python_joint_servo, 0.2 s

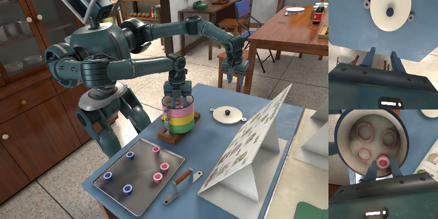R joints 101 9 -105 87 -79 78 -42, 452 18 148, 0 0 -100, 89 45 0, 35. L joints 96 35 -102 66 -95 92 -59, 582 312 163, 0 26 -97, -100 -1 0, 44. Torso joints 349. Base. Camera 899 -582 667, -55 61 -57, 79 61 -11
right.servo_j([1.757, 0.162, -1.832, 1.513, -1.372, 1.355, -0.737])
right.gripper.move(0.035)
left.servo_j([1.682, 0.613, -1.779, 1.156, -1.652, 1.608, -1.032])
left.gripper.move(0.044)
torso.move(0.349)
base.move(0.000, 0.000, 0.000)

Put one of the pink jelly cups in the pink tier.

right.servo_j([1.754, 0.162, -1.835, 1.513, -1.375, 1.352, -0.736])
right.gripper.move(0.030)
